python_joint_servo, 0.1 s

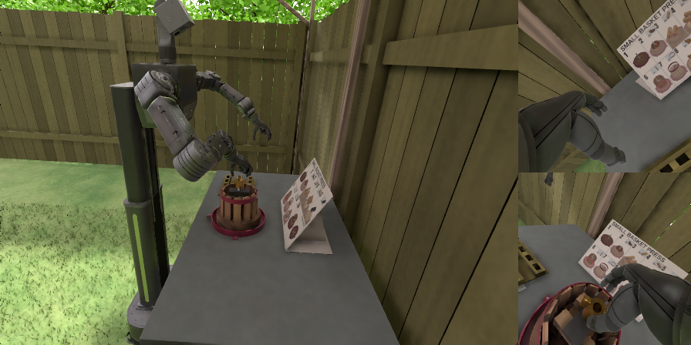R joints 46 43 -91 133 11 -71 86, 346 -33 242, -6 21 -97, 97 26 -1, 50, tips 13 8 104, 20 71 105, 5 71 105, -8 35 51, -18 34 46. L joints 66 86 -92 127 39 -47 62, 430 335 301, 0 0 -100, -100 0 0, 66, tips 13 1 104, 20 -79 105, 5 -78 105, -8 -34 55, -18 -33 50. Torso joints 923. Base. Camera 438 -1118 715, -1 92 -39, 100 3 5
right.servo_j([0.806, 0.759, -1.581, 2.327, 0.197, -1.234, 1.498])
right.gripper.move(0.050)
right.move_thumb(0.013, 0.008, 0.104)
right.move_index(0.020, 0.071, 0.105)
right.move_middle(0.005, 0.071, 0.105)
right.move_ring(-0.008, 0.035, 0.051)
right.move_little(-0.018, 0.034, 0.046)
left.servo_j([1.156, 1.506, -1.600, 2.213, 0.680, -0.827, 1.076])
left.gripper.move(0.066)
left.move_thumb(0.013, 0.001, 0.104)
left.move_index(0.020, -0.079, 0.105)
left.move_middle(0.005, -0.078, 0.105)
left.move_ring(-0.008, -0.034, 0.055)
left.move_little(-0.018, -0.033, 0.050)
torso.move(0.923)
base.move(0.000, 0.000, 0.000)

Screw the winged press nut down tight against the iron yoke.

right.servo_j([0.967, 0.809, -1.664, 2.298, 0.402, -0.999, 1.189])
right.gripper.move(0.051)
right.move_thumb(0.013, 0.007, 0.104)
right.move_middle(0.006, 0.071, 0.105)
right.move_ring(-0.008, 0.035, 0.054)
right.move_little(-0.017, 0.033, 0.049)
left.servo_j([1.155, 1.506, -1.600, 2.212, 0.679, -0.826, 1.076])
left.move_thumb(0.012, 0.001, 0.104)
